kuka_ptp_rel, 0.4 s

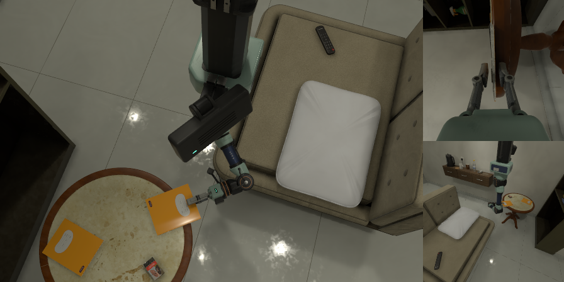R joints -45 -17 89 -86 -96 19, 288 -37 570, 61 -79 -4, -2 3 -100, 22. Torso joints 17. Base. Camera 575 135 2245, -32 -9 -94, -29 96 0

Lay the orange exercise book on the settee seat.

PTP_REL {A1 0.86, A2 -0.07, A3 0.04, A4 -0.28, A5 0.80, A6 -0.04}
